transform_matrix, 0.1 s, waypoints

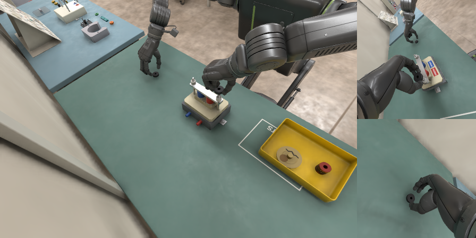R 472 -317 40, 0 0 -100, 100 0 0, 37, tips 15 21 125, 24 73 125, 7 72 125, -10 40 66, -22 39 59. L 470 54 166, 0 0 -100, -7 100 0, 22, tips 16 -28 124, 24 -65 125, 6 -66 125, -10 -43 56, -22 -41 51. Base. Camera 795 287 606, -31 -47 -83, -71 69 -13
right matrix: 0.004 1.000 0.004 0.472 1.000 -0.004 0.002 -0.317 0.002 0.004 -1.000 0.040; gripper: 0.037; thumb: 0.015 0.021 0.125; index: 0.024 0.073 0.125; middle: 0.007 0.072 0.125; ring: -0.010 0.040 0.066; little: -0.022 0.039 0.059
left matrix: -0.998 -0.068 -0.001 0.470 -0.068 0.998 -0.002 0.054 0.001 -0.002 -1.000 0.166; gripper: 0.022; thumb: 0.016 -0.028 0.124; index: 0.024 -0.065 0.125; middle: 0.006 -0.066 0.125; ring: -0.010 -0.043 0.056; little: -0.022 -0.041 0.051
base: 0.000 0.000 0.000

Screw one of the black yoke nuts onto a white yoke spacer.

right matrix: 0.009 1.000 -0.003 0.472 1.000 -0.009 0.003 -0.316 0.003 -0.003 -1.000 0.039; gripper: 0.036; thumb: 0.015 0.019 0.125; little: -0.021 0.040 0.059
left matrix: -0.998 -0.064 0.001 0.471 -0.064 0.998 -0.001 0.054 -0.001 -0.001 -1.000 0.166; gripper: 0.008; thumb: 0.018 -0.048 0.118; index: 0.023 -0.055 0.122; middle: 0.006 -0.057 0.121; ring: -0.011 -0.042 0.056; little: -0.022 -0.042 0.051
base: -0.001 0.000 0.000
